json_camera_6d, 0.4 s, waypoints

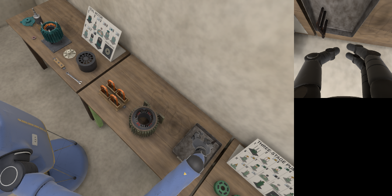R 365 259 1208, 35 -20 92, -83 -52 20, 18, tips 0 -21 176, 15 20 177, -15 19 178. Base. Camera 1360, 8 -47 -88
{"arm": {"position": [0.365, 0.259, 1.208], "rotation": [-0.437, 0.829, 0.349, -0.829, -0.522, 0.201], "gripper": 0.018, "thumb": [0.000, -0.021, 0.176], "index": [0.015, 0.020, 0.177], "middle": [-0.015, 0.019, 0.178]}, "base": [0.000, 0.000, 0.000]}

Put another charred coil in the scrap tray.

{"arm": {"position": [0.224, 0.208, 1.203], "rotation": [-0.518, 0.773, 0.366, -0.744, -0.618, 0.252], "gripper": 0.020, "thumb": [0.000, -0.022, 0.177], "index": [0.015, 0.021, 0.178], "middle": [-0.015, 0.020, 0.177]}, "base": [0.000, 0.000, 0.000]}
